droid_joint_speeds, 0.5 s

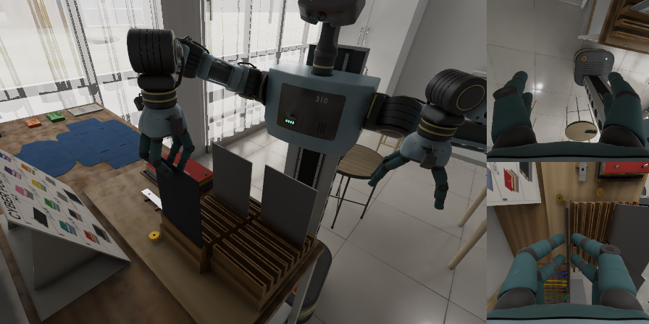R joints 115 22 -100 62 -69 101 51, 558 -140 275, 0 0 -100, -98 18 0, 8, tips 18 -12 131, 19 12 131, -19 12 131, -19 -12 131. L joints 127 91 -94 141 -63 111 -35, 273 299 233, 0 0 -100, 0 -100 0, 112, tips 19 66 131, 19 -66 131, -19 -66 131, -19 66 131. Torso joints 633. Base. Camera 854 209 576, -72 -42 -55, -53 85 5

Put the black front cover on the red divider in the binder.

[0.00, 0.00, 0.00, 0.00, 0.00, 0.00, 0.00, 1.00, 0.000, 0.012, 0.000, 0.000, -0.017, 0.000, 0.000, -0.015, 0.000, 0.000, 0.016, 0.000, 0.00, 0.00, 0.00, 0.00, 0.00, 0.00, 0.00, 0.00, 0.000, 0.000, 0.000, 0.000, 0.000, 0.000, 0.000, 0.000, 0.000, 0.000, 0.000, 0.000, 0.000, 0.000, 0.000, 0.000]
